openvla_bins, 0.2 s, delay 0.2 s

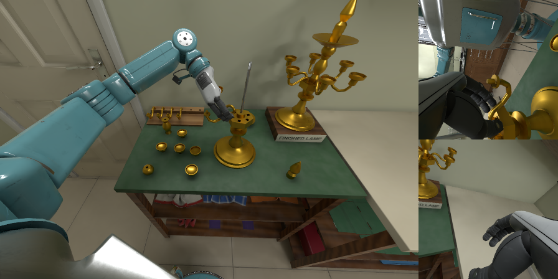R 452 63 210, -9 62 78, 76 -47 45, 52, tips 15 13 124, 24 80 125, 6 80 125. L 54 -84 486, 61 51 60, -16 -67 73, 24, tips 16 -27 125, 24 -67 126, 7 -67 125. Base. Camera 489, 0 -69 -72

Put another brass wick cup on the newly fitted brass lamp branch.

128 128 128 128 128 128 139 128 128 128 128 128 128 128 128 128 117 119 117 128 123 125 65 128 128 128 128 128 128 128 128 128 128 128 128
